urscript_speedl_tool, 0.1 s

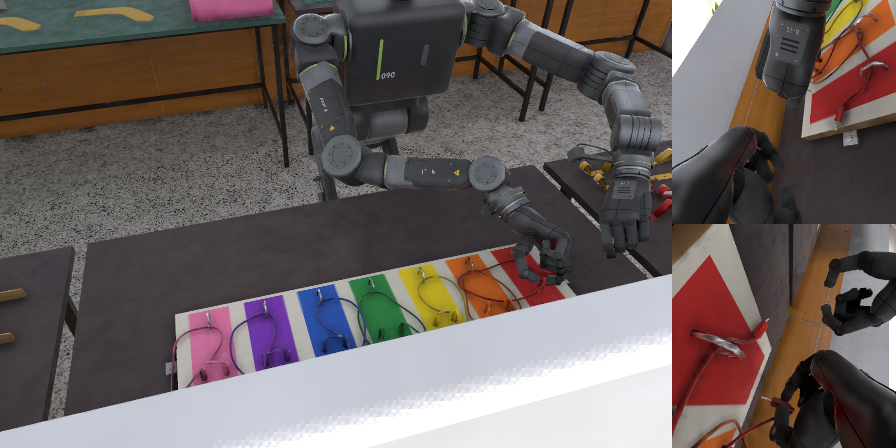R 356 678 622, -15 50 -85, 98 0 -18, 0, tips 18 35 107, 19 56 108, 7 45 64, -10 43 57, -22 41 52. L 509 666 688, 21 91 -37, 63 16 76, 12, tips 17 -28 106, 18 -66 108, 6 -44 74, -10 -40 66, -21 -40 59. Base. Camera 748, -1 65 76, 100 1 0

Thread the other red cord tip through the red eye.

speedl(in_tool([0.012, 0.002, 0.010, 0.00, 0.00, 0.00]), a=5) # right
rq_move(255) # right
set_thumb([0.000, 0.000, 0.000]) # right
set_index([0.000, 0.000, 0.000]) # right
set_middle([0.000, 0.000, 0.000]) # right
set_ring([0.000, 0.000, 0.000]) # right
set_little([-0.004, 0.000, -0.010]) # right
speedl(in_tool([-0.044, 0.035, 0.012, 0.12, -0.42, 0.53]), a=5) # left
rq_move(222) # left
set_thumb([0.000, 0.000, 0.000]) # left
set_index([0.000, 0.000, 0.000]) # left
set_middle([0.000, 0.000, 0.000]) # left
set_ring([0.000, 0.000, 0.000]) # left
set_little([0.000, 0.000, 0.000]) # left
set_base([0.000, 0.000, 0.00])
